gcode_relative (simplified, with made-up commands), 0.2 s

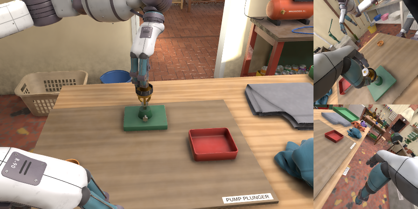R 684 -201 217, 0 0 -100, 100 0 0, 119, tips 21 -14 152, 30 130 154, 6 130 155. L 793 299 185, 1 0 -100, 23 97 0, 36, tips 21 -29 153, 34 -86 155, 9 -86 154. Camera 812 -402 581, 3 81 -58, 100 -3 0

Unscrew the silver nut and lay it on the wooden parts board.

T2 G91 G1 X0.8 Y0.3 Z0.4 A0.1 B-0.4 C-22.4 S36.2
